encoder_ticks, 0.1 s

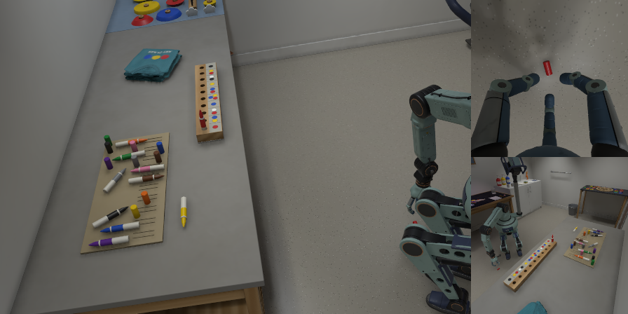R joints 38 95 80 98 12 -127, 224 -254 121, -2 8 -100, 99 -15 -3, 39, tips 0 -27 146, 24 14 146, -24 14 147. Torso joints 6. Base. Camera 2 1267 1720, 48 -60 -64, -84 -53 -13
2481,3123,2953,3163,2179,603,39,0,-27,146,24,14,146,-24,14,147,6,0,0,2048

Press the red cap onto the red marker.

2480,3218,2852,3293,2179,550,39,0,-28,147,25,14,147,-24,14,147,6,0,0,2048
